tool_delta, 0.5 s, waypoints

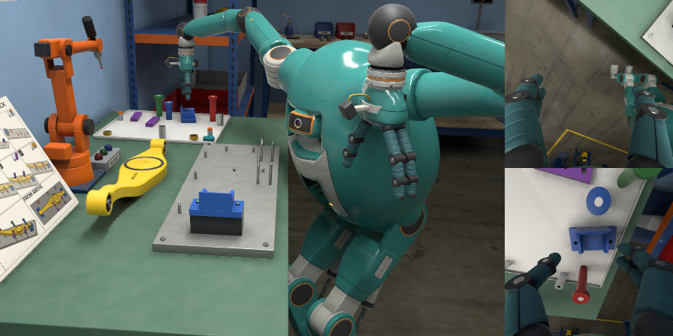R -243 419 1978, 1 100 0, -18 1 98, 84, tips 0 -51 145, 12 50 147, -12 50 147. L 212 296 797, 0 100 1, -44 -1 90, 126, tips 0 75 145, 12 -74 147, -12 -74 147. Base. Camera 1330, 1 34 94, 100 -3 0

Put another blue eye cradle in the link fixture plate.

R501510500499500500501t500500500i500501500m500501500 L500500500501501500500 B500500500
